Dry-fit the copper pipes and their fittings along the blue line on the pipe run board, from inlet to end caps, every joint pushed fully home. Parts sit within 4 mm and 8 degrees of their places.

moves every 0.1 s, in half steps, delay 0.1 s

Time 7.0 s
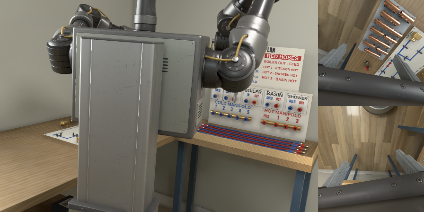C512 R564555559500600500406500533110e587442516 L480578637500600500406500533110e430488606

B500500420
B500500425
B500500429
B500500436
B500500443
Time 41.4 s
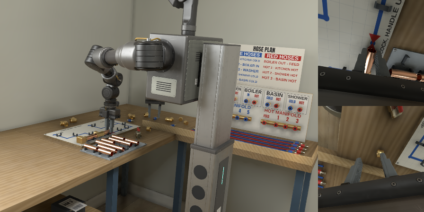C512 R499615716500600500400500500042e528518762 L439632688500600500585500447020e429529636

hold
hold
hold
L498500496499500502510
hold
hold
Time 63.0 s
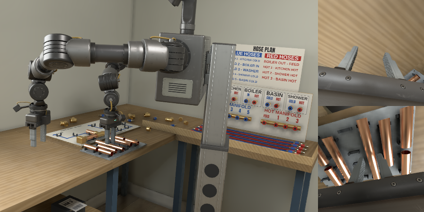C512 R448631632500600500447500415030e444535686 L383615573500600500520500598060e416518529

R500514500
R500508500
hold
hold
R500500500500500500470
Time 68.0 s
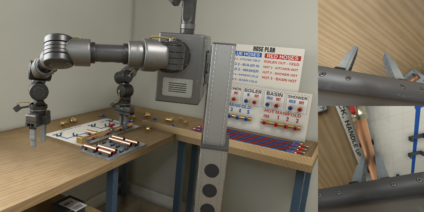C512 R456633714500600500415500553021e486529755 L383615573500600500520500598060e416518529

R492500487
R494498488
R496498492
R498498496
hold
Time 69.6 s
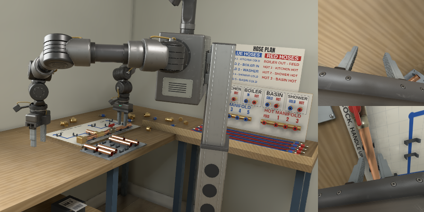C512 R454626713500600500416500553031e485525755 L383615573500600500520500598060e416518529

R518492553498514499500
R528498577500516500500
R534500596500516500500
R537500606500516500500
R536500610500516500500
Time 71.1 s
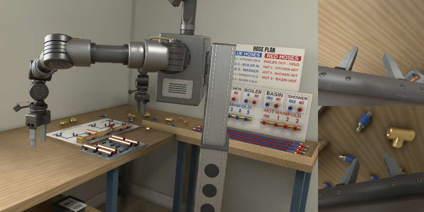C512 R480625786500600499444501583057e529522771 L383615573500600500520500598060e416518529

R538500611502518501500
R535500602503516500500
R530500591501516498500
R523498571500514500500
R516498549500512500500
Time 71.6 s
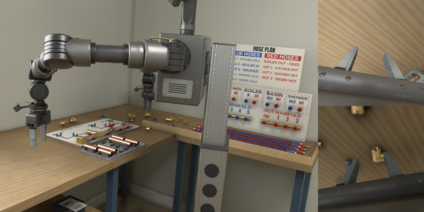C512 R488625810500600499456501590057e525524770 L383615573500600500520500598060e416518529

R510500527503508500500
hold
hold
hold
hold
R497514500
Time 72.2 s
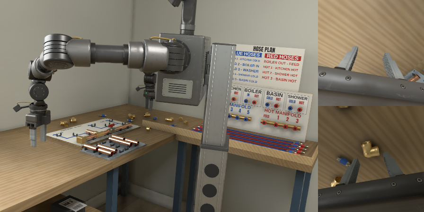C512 R490625813500600500459500591057e523525770 L383615573500600500520500598060e416518529

R497532500
R498546499
R500548500
R500540500
R500528500
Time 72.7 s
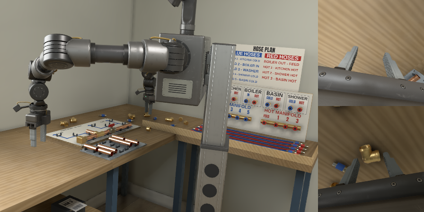C512 R489634813500600500459500591057e519531768 L383615573500600500520500598060e416518529

R500514500
R500506500
hold
hold
hold
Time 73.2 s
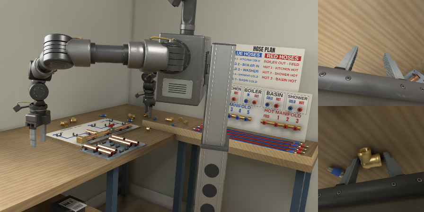C512 R489637813500600500459500591057e518533768 L383615573500600500520500598060e416518529

R500500500500500500460
R500500500500500500460
R500500500500500500460
R500498500500500500460
R500500500500500500490
R500500500500500500490
R501492498500500500490
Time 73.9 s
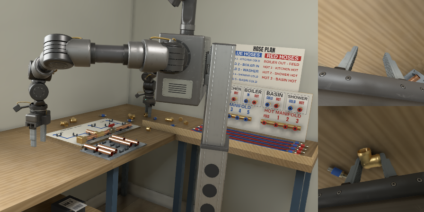C512 R489637813500600500459500591041e518533768 L383615573500600500520500598060e416518529

R499476494500498500500
R496452482499494502500
R490426463499488502500
R484420437500482500500e557438514
R477432409498478499500
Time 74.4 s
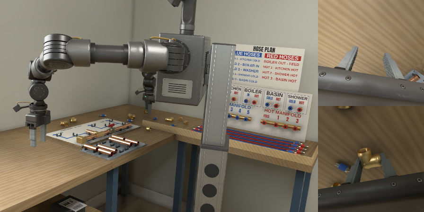C512 R488627809499600500454499589041e527523770 L383615573500600500520500598060e416518529

R471460390498476499500
R470484384498476499500
R467496382498476499500
R468500381498478499500
R466500379499476502500
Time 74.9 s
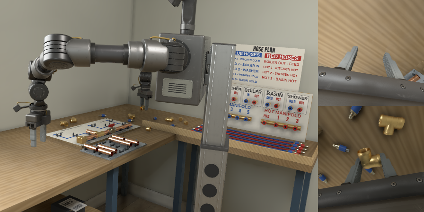C512 R481620782500600500438500578041e532520771 L383615573500600500520500598060e416518529

R468500381499478502500
R466500379497476500500e454494496
R468500381498476499500
R471508387498476499500
R474520400500478500500
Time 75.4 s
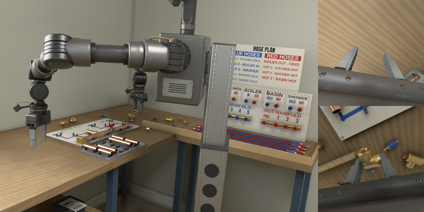C512 R472620753500600500423500564041e520519769 L383615573500600500520500598060e416518529

R479530420500480500500
R486530445500484500500
R492522470498490499500
hold
R500502497
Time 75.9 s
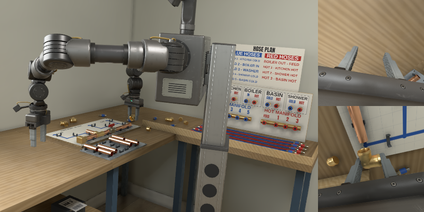C512 R468626738501600500415501553041e509523767 L383615573500600500520500598060e416518529

hold
hold
R500512500
R498524499
R498534499
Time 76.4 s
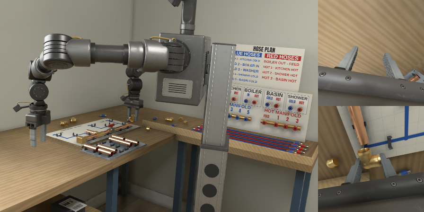C512 R468628738501600500415501553041e509524766 L383615573500600500520500598060e416518529

R500532500
R500524500
R500516497
R497506493
R495502489
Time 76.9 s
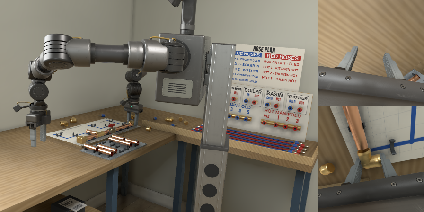C512 R467634737500600500415501553041e507527766 L383615573500600500520500598060e416518529

R492498487
R491500486
R492500487
R494500488
R495498489
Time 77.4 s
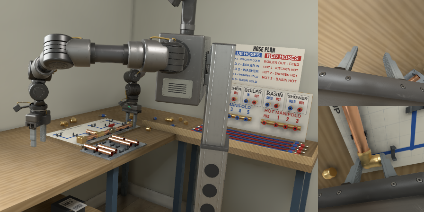C512 R466634734500600500415501553041e504528764 L383615573500600500520500598060e416518529

R496498492
R496498495
hold
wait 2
R500500497499500502510
hold
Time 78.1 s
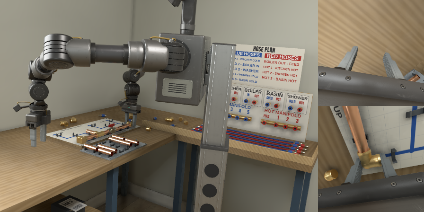C512 R465634733501600500415501553041e503528764 L383615573500600500520500598060e416518529

hold
hold
R502494501
R502482501
R500466500e503478502
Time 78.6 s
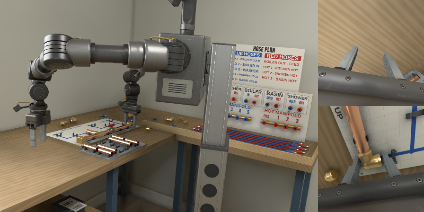C512 R465633733500600499415500553051e504527764 L383615573500600500520500598060e416518529

R500454497e505472504
R500456490502508501475e500472503
R501474481500520500500e494490498
R503490465501530498500
R500496448500538500500
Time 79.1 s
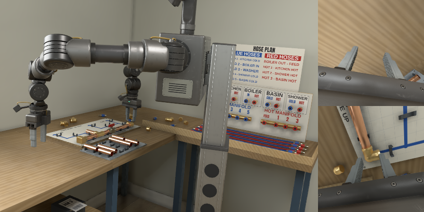C512 R465625731500600500420500560026e503523765 L383615573500600500520500598060e416518529

R504498434500540500500
R504498426500542500500
R504498426500540500500
R505498425500540500500
R502498425500540500500
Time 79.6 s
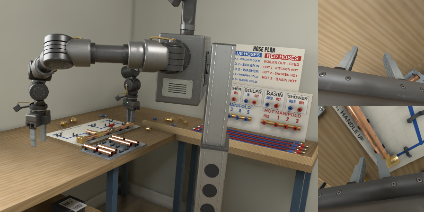C512 R466624714499600500444500583026e492526759 L383615573500600500520500598060e416518529

R504498424498542499500e435504457
R504498424498542499500e434504452
R504498424500542500500e434512447
R505498422500542500500e435516443
R504498424500540500500e436516439
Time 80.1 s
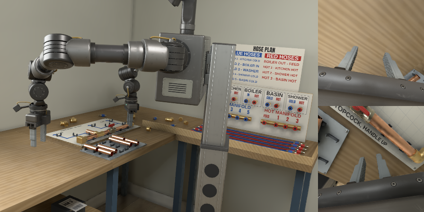C512 R466624695500600500476500597026e475528747 L383615573500600500520500598060e416518529

R504498424500540500500e435510436
R504498424500542500500e437510430
R505498425500542500500e440506427
R504498424500542500500e438496415
R504498426500540500500e441488408
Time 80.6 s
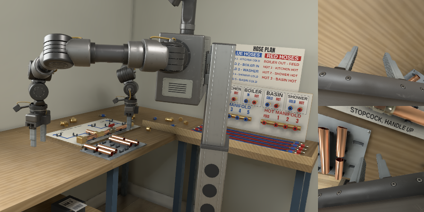C512 R467624677500600500511500599026e459530730 L383615573500600500520500598060e416518529

R502496425500540500500e447488410
R504498429500540500500e458502418
R503498438500542500500e468504432
R502500452498538499500e480504449
R502500467500530500500
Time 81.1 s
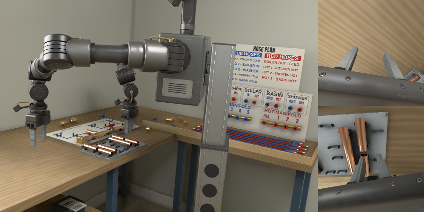C512 R467623660500600500544500590026e449529711 L383615573500600500520500598060e416518529

R503500482500518500500
hold
hold
hold
hold
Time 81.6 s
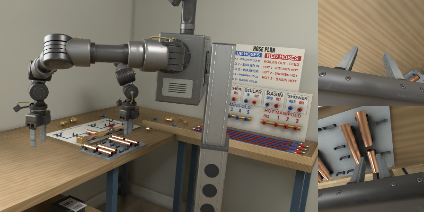C512 R468623656500600500554500584026e448529708 L383615573500600500520500598060e416518529

R500514500
R500530497
R498540499
R498536499500498500500
R500530500
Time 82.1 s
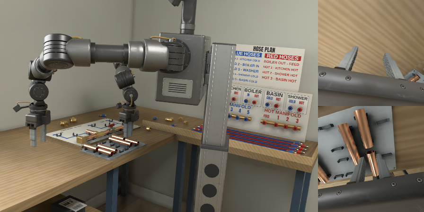C512 R467629656500600500553500585026e449535708 L383615573500600500520500598060e416518529

R502524501
R500514500
R500506500
R500502500
R500502500500500500474
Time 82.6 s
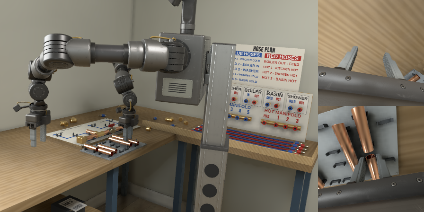C512 R467633656500600500553500585026e450538708 L383615573500600500520500598060e416518529

hold
hold
hold
R502500501
R502488501
R500474503
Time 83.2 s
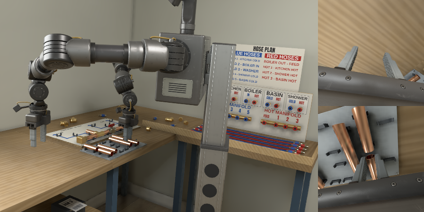C512 R467632656500600500553500585020e450538708 L383615573500600500520500598060e416518529

R497454510
R495446521
R490456545
R485478568
R476494594e548476604
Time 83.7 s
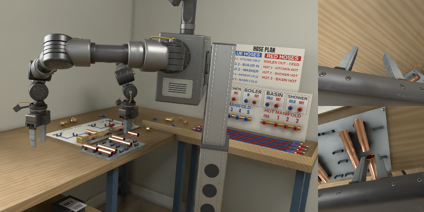C512 R466622664500600500553500585020e452529717 L383615573500600500520500598060e416518529

R474500607e562480612
R472500613e572480612
R471500615e580484608
R470498617e581480593
R471500615e579480582
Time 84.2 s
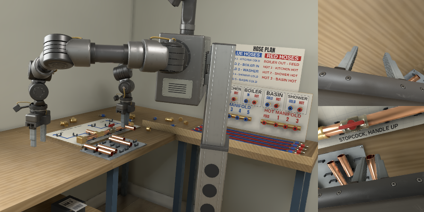C512 R459622691500600500553500585020e470524743 L383615573500600500520500598060e416518529

R471500615
R472500613
R472498613
R472500613
R471500615
